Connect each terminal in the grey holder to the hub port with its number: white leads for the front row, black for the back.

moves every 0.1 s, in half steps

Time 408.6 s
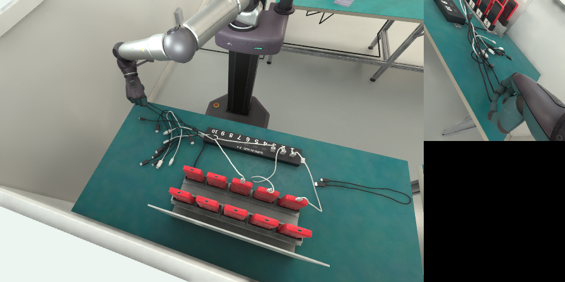C563 R410681394503600492521491403000t518538606i520550608m506545563r490542556l478542551e468598385

hold
hold
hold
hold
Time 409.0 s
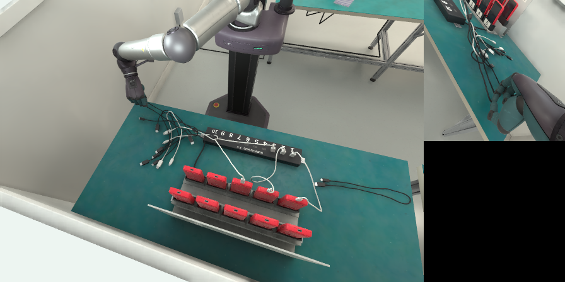C563 R410681394503600492521491403000t518538606i520550608m506545563r490542556l478542551e468598385

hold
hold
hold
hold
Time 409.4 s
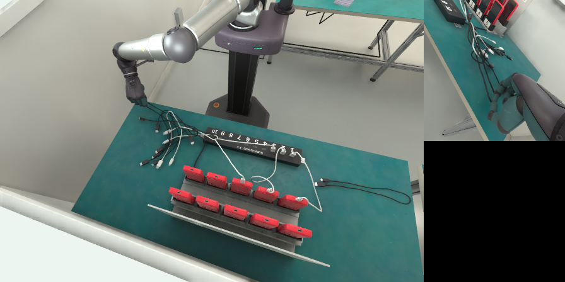C563 R410681394503600492521491403000t518538606i520550608m506545563r490542556l478542551e468598385

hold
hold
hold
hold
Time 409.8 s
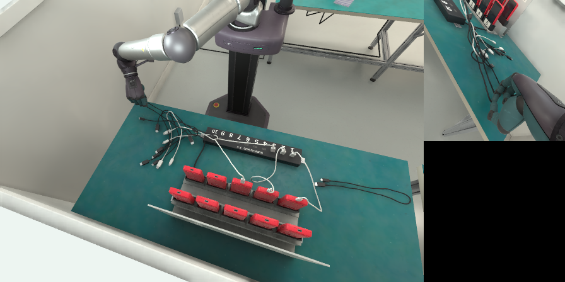C563 R410681394503600492521491403000t518538606i520550608m506545563r490542556l478542551e468598385

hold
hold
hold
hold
